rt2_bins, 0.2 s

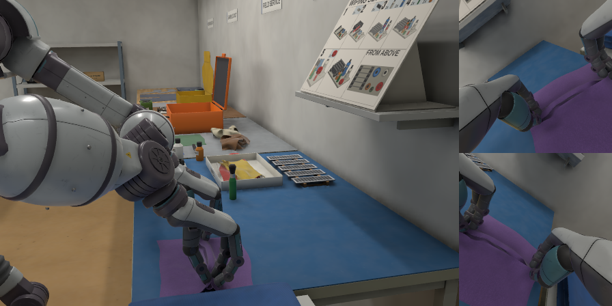R 594 -396 33, 1 1 -100, 100 4 1, 0, tips 22 46 152, 30 66 154, 6 68 154. L 593 -198 30, 1 0 -100, -100 -3 -1, 0, tips 21 -49 153, 30 -66 155, 6 -66 155. Base. Camera 512 -1118 455, 16 96 -25, 99 -17 -2

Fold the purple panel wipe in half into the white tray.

0 128 128 133 128 128 128 254 129 129 128 128 128 128 128 128 128 128 128 129 128 128 128 164 128 139 128 128 116 128 128 117 127 128 128 128
